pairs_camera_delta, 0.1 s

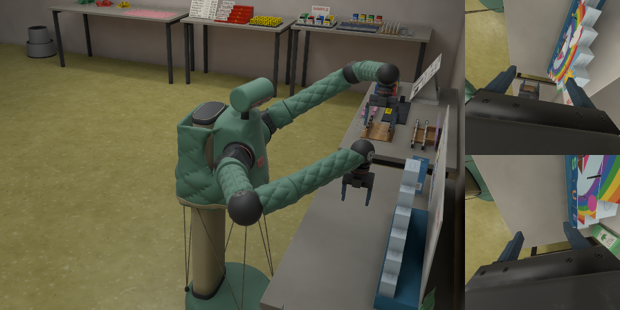R 472 172 1837, -1 89 45, 92 18 -34, 80. L 608 -126 1981, -13 98 17, 92 18 -35, 100. Base. Camera 1334, 1 -89 -46

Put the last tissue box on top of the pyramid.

R: position x=+0 y=+0 z=+0 rotation rx=-0.1 ry=+0.0 rz=+0.1 | L: position x=-31 y=-34 z=+41 rotation rx=-5.2 ry=-1.2 rz=+2.2 | base forward=+0 left=+0 turn_left=+0.0
